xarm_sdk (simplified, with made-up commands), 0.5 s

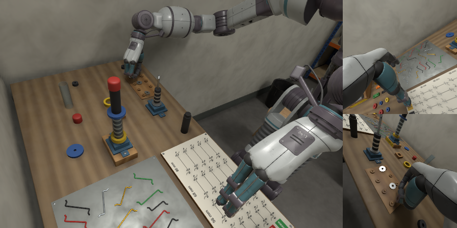R 478 -578 25, 0 7 -100, 85 53 3, 0, tips 24 49 133, 28 66 136, 9 54 93. L 584 144 255, 0 0 -100, -100 0 0, 119, tips 21 13 152, 30 -130 154, 6 -130 154. Base. Camera 875 216 644, -46 -56 -69, -83 55 11
right.set_servo_cartesian([478.3, -577.8, 24.9, 178.0, -3.7, 121.9])
right.set_gripper_position(0)
right.move_thumb(23.9, 48.5, 133.5)
right.move_index(27.6, 65.8, 136.1)
right.move_middle(8.7, 54.3, 92.8)
left.set_servo_cartesian([583.6, 143.6, 255.5, 180.0, 0.0, -90.0])
left.set_gripper_position(850)
left.move_thumb(21.3, 13.5, 151.9)
left.move_index(29.9, -129.6, 153.6)
left.move_middle(5.8, -130.1, 154.5)
base.move(0.0, 0.0, 0.0)

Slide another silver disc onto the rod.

right.set_servo_cartesian([475.6, -605.9, 30.9, 177.9, -3.8, 121.9])
right.set_gripper_position(113)
right.move_thumb(23.9, 31.3, 133.1)
right.move_index(25.8, 83.6, 134.5)
right.move_middle(8.8, 54.4, 93.2)
left.set_servo_cartesian([584.0, 143.3, 255.7, 180.0, 0.0, -90.0])
base.move(0.0, -0.2, 0.0)
